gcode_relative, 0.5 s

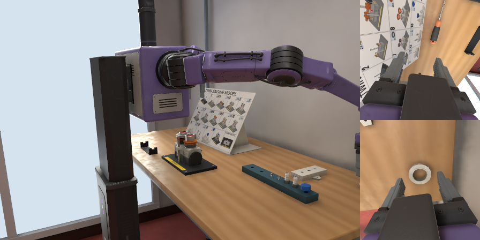R 568 -531 57, 0 0 -100, 100 -1 0, 74. L 385 257 240, 0 1 -100, -100 2 0, 66. Base. Camera -344 -1070 416, 42 89 -19, 90 -44 -4

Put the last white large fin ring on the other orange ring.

T1 G91 G1 X0.5 Y-4.9 Z-36.7 A0.0 B0.0 C0.0 S78.1
